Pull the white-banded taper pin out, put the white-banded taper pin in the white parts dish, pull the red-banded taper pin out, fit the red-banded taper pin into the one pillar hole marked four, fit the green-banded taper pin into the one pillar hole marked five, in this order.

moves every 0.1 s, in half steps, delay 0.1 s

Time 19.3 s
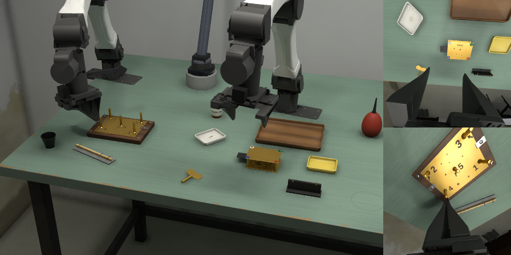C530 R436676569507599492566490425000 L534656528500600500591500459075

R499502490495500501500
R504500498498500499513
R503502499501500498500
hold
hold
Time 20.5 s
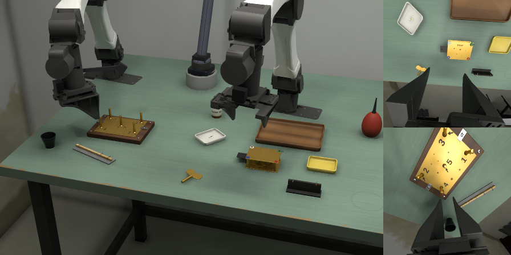C530 R434671566508599493541490409025 L534656528500600500591500459075

R461494428510602490500
R464512435510600490500
R470530448511594493500
R481540468510580494500
R490542485507562495500
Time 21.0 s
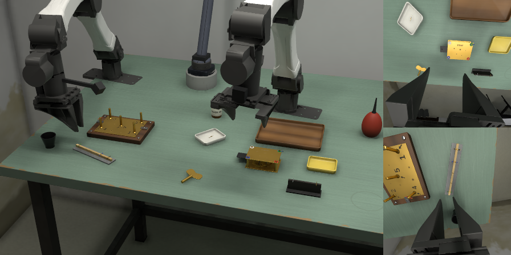C530 R426673551509599494463498407025 L534656528500600500591500459075

R495532497505538496500
hold
hold
hold
R501508498
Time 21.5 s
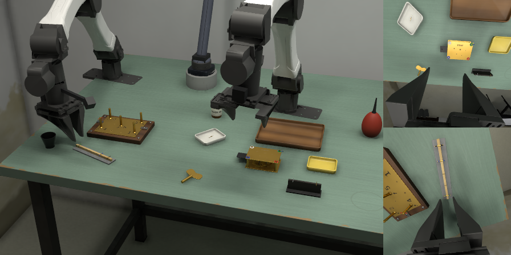C530 R425678550510599495444501417025 L534656528500600500591500459075

R501518498
R500524500
R500524500
R501520498
R501514498
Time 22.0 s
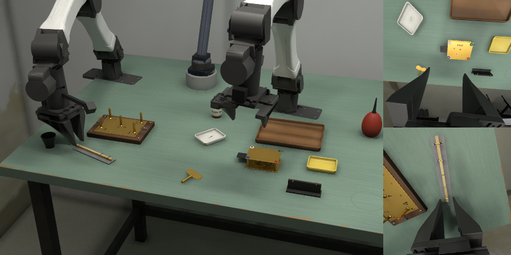C530 R425682550510599494444501417025 L534656528500600500591500459075

R498508499
R500504500
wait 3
R503500499
R503496499
hold
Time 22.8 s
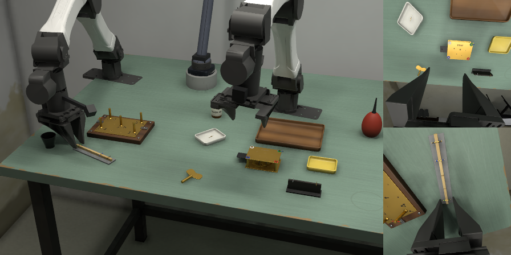C530 R426684550510599494444501417025 L534656528500600500591500459075

hold
hold
R501500498500502500497
hold
R500498500498500499497
R500498500
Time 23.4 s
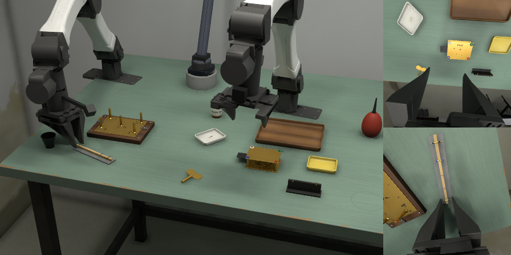C530 R426683550510599495443501418022 L534656528500600500591500459075

R501500498500500500497
hold
R500500500500500500497
hold
R499500502
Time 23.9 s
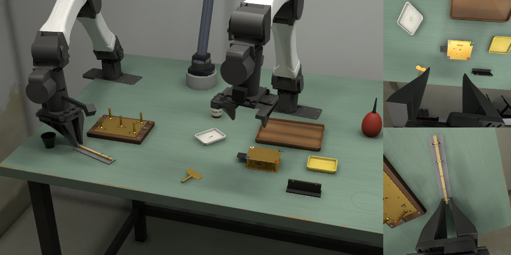C530 R426683550510599494443501418015 L534656528500600500591500459075

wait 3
R500490500
R500482500500498500500
R500484500499484502500
R502492501497468501500
R502498501496452502500
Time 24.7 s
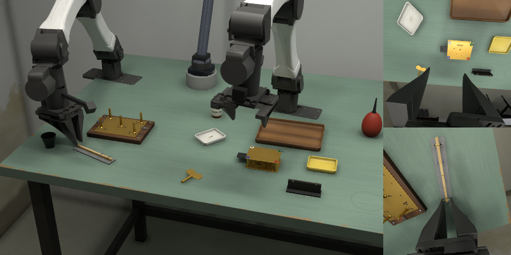C530 R425681550510599494446500416015 L534656528500600500591500459075

R501502503494440503500
R501502503493426505500
R501502503493416505500
R499502502493408505500
R499502502492402507500
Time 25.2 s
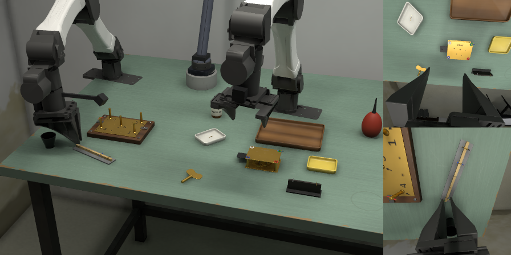C530 R426681550510599494495494400015 L534656528500600500591500459075

R501502503490394506500
R502502501490388506500
R500504500486386508500
R500504500483386509500
R501504503485386510500
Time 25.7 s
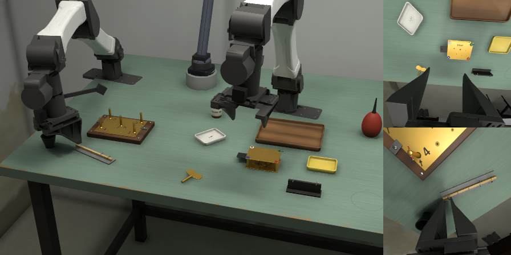C530 R426681550510599493573488433015 L534656528500600500591500459075

R500504500487386511500
R500504500490390510500
R500504500493394508500
R500504500496400507500
R500502500497408505500
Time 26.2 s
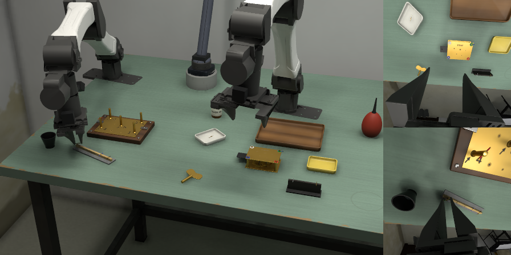C530 R426682551510599492598492519015 L534656528500600500591500459075

R502502501497418505500
R502500501495426504500
R500500500495440504500
R500500500495452504500
R500500500496472502500
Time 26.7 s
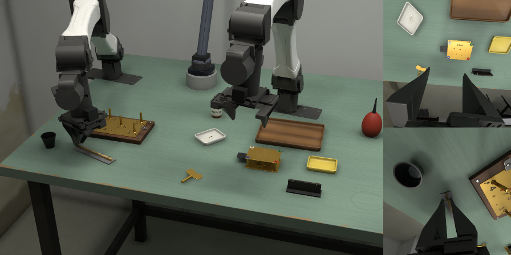C530 R426682551510599496566497575015 L534656528500600500591500459075

hold
hold
R502502497500508500500
R506504494500516500500
R505506496500514500500
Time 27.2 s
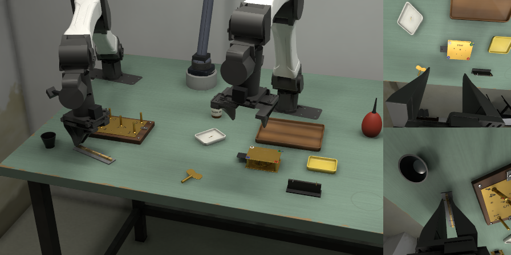C530 R427683551509599495558498581015 L534656528500600500591500459075

R503506499
hold
hold
hold
R499502502
R497502505
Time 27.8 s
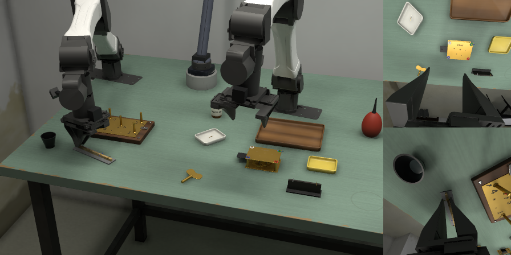C530 R427683550509599494563498578015 L534656528500600500591500459075

hold
hold
hold
R498504508
R494504510
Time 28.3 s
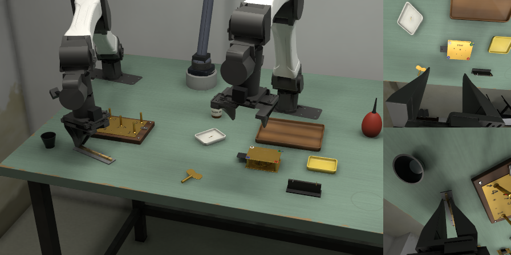C530 R427683550509599494563499578015 L534656528500600500591500459075

R496504511502500501500
R497504510
hold
hold
hold
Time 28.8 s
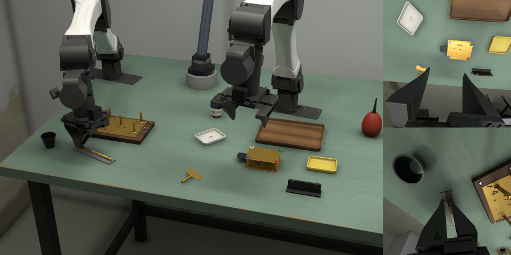C530 R426684550509599492563500578015 L534656528500600500591500459075

hold
hold
hold
hold
hold
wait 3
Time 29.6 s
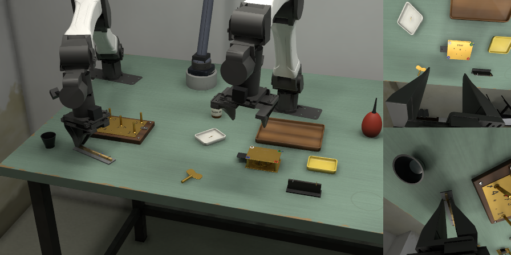C530 R426684550509599492563500578015 L534656528500600500591500459075

hold
hold
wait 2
R497502510
hold
hold
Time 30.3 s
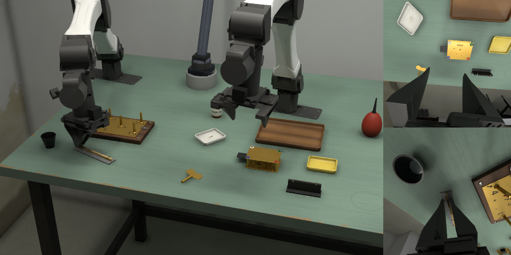C530 R426683550509599492563500578015 L534656528500600500591500459075

hold
hold
hold
hold
hold
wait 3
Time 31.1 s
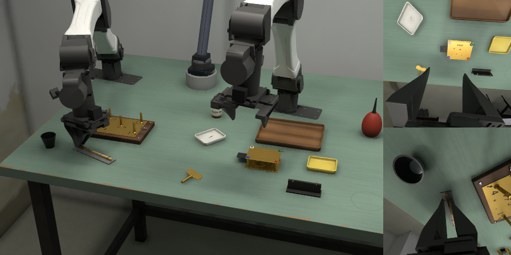C530 R426683550509599492563500578015 L534656528500600500591500459075

hold
hold
hold
hold
hold
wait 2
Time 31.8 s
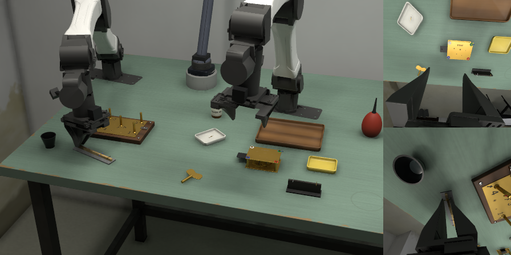C530 R426683550509599492563500578015 L534656528500600500591500459075

hold
hold
hold
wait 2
R493504512
R491504516
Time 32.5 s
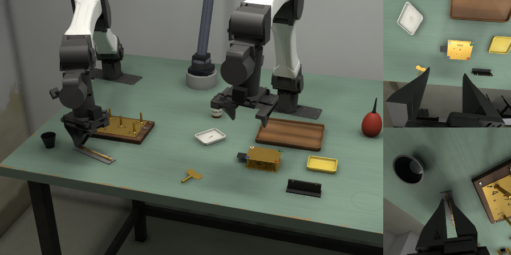C530 R426683550509599492563500578015 L534656528500600500591500459075

R492504514
hold
hold
R495502509502500501500
hold
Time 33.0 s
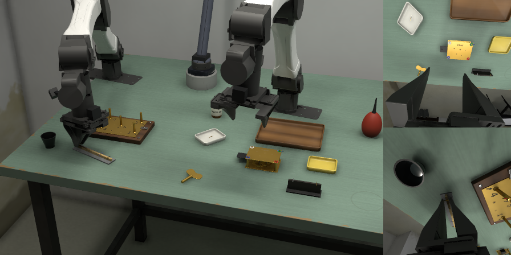C530 R426684551509599492563500578015 L534656528500600500591500459075

hold
hold
hold
hold
hold
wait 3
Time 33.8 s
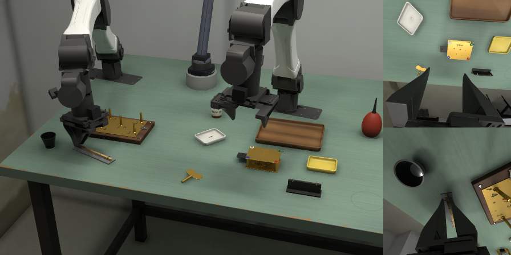C530 R425684551509599492563501578015 L534656528500600500591500459075

hold
hold
hold
hold
hold
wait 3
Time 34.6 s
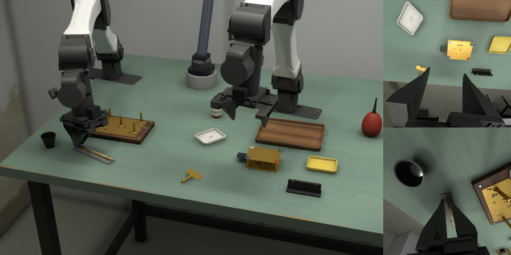C530 R425684551509599492563501578015 L534656528500600500591500459075

hold
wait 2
R500502507
R504502505
hold
hold
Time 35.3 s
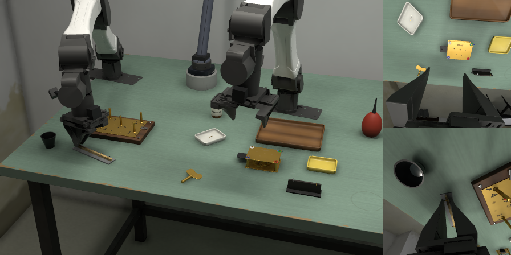C530 R426684551509599492563500578015 L534656528500600500591500459075

hold
hold
hold
hold
hold
hold
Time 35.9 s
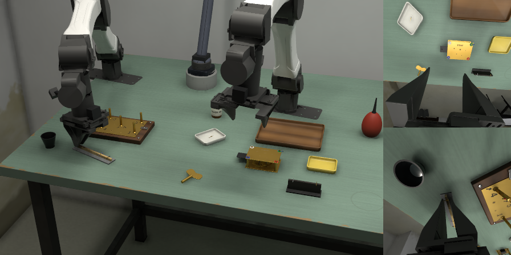C530 R426684551509599492563500578015 L534656528500600500591500459075

hold
hold
hold
hold
hold
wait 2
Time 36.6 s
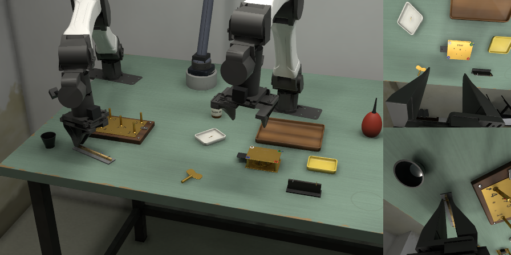C530 R426684551509599492563500578015 L534656528500600500591500459075

hold
hold
hold
hold
hold
hold
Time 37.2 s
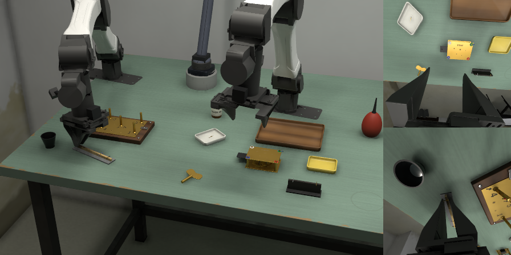C530 R426684551509599492563500578015 L534656528500600500591500459075

hold
hold
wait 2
R500504504
R502504504
hold
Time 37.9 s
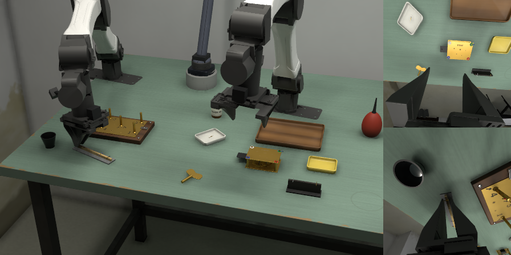C530 R426684551509599492563500578015 L534656528500600500591500459075

hold
hold
R501504503
hold
hold
hold
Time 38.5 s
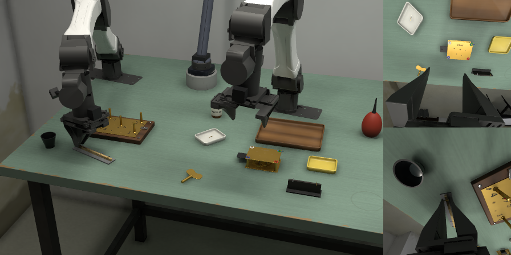C530 R427684551509599492563500578015 L534656528500600500591500459075

hold
hold
hold
hold
hold
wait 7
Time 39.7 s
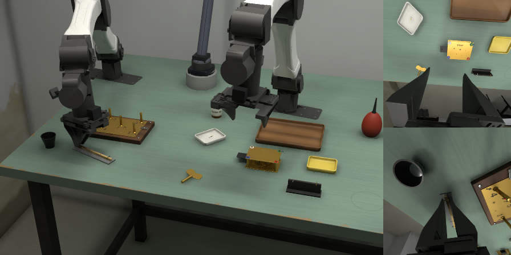C530 R426684551509599492563500578015 L534656528500600500591500459075

hold
hold
hold
hold
hold
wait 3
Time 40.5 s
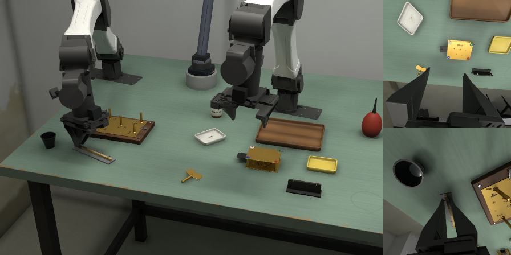C530 R426684551509599492563500578015 L534656528500600500591500459075

hold
hold
R501504503503502499500
hold
hold
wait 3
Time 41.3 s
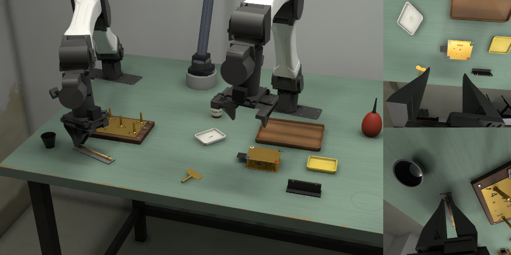C530 R426684551509599493563500578015 L534656528500600500591500459075

hold
hold
hold
hold
hold
hold
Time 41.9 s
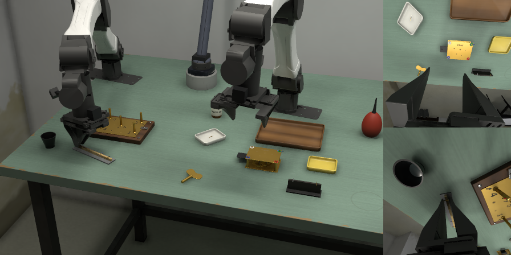C530 R426684551509599493563500578015 L534656528500600500591500459075

hold
R502504504503500499500
hold
hold
hold
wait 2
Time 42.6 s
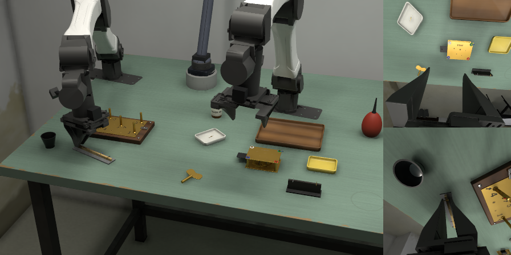C530 R427684551509599493563500578015 L534656528500600500591500459075

hold
hold
hold
hold
hold
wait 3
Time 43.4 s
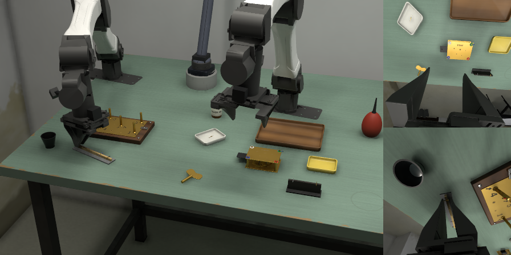C530 R427684551509599493563500578015 L534656528500600500591500459075

hold
hold
hold
hold
hold
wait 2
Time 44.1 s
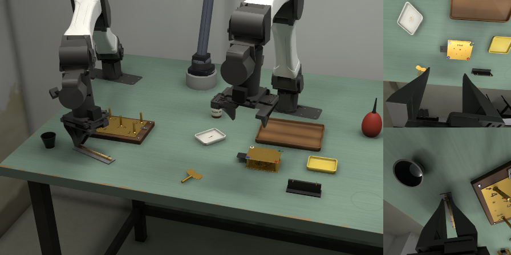C530 R427684551509599493563500578015 L534656528500600500591500459075

hold
hold
hold
hold
hold
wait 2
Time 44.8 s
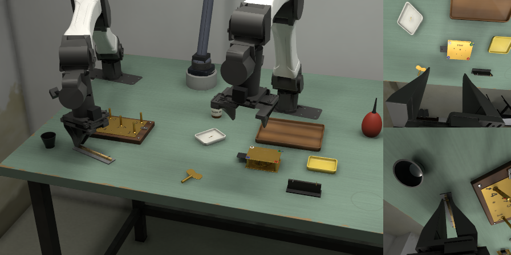C530 R427684551509599493563500578015 L534656528500600500591500459075

hold
hold
hold
hold
hold
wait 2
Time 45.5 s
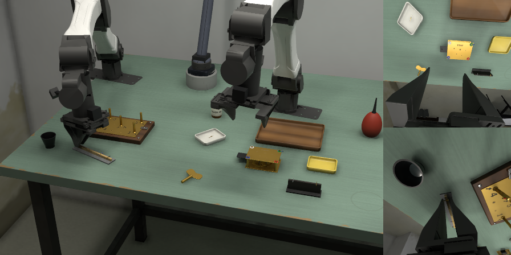C530 R427684551509599493563500578015 L534656528500600500591500459075

hold
hold
hold
hold
hold
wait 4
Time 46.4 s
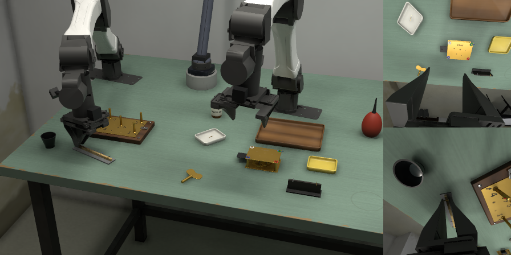C530 R427684551509599493563500578015 L534656528500600500591500459075

hold
hold
hold
hold
hold
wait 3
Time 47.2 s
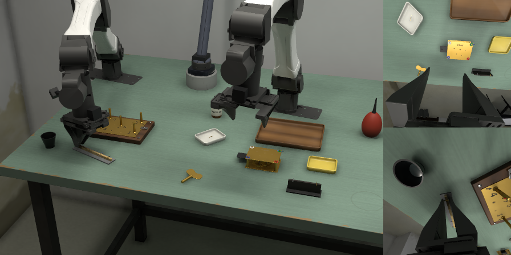C530 R427684551509599493563500578015 L534656528500600500591500459075

hold
hold
hold
hold
hold
hold
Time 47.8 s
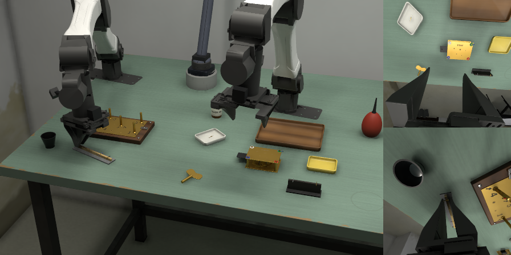C530 R427684551509599493563500578015 L534656528500600500591500459075

hold
hold
hold
hold
hold
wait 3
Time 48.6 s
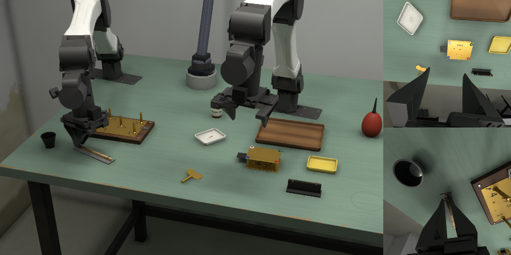C530 R427684551509599493563500578015 L534656528500600500591500459075

hold
hold
hold
hold
hold
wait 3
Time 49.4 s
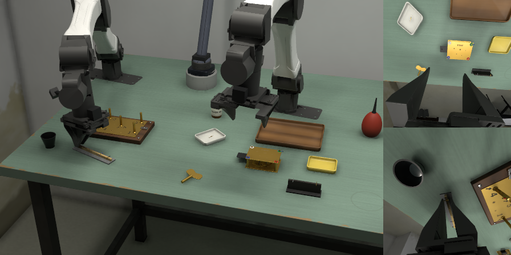C530 R427684551509599493563500578015 L534656528500600500591500459075

hold
hold
hold
hold
hold
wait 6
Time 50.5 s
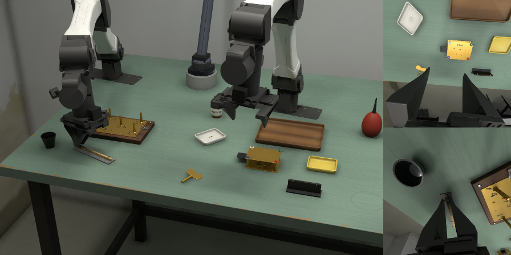C530 R427684551509599493563500578015 L534656528500600500591500459075

hold
hold
hold
hold
hold
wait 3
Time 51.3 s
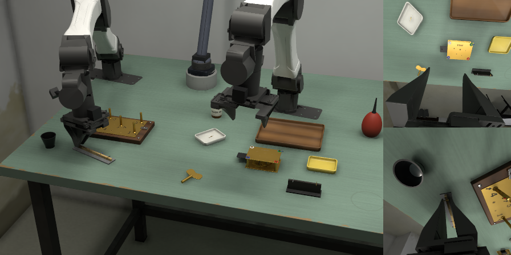C530 R427684551509599493563500578015 L534656528500600500591500459075

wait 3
R501504503503500499508
hold
hold
R502500501
hold
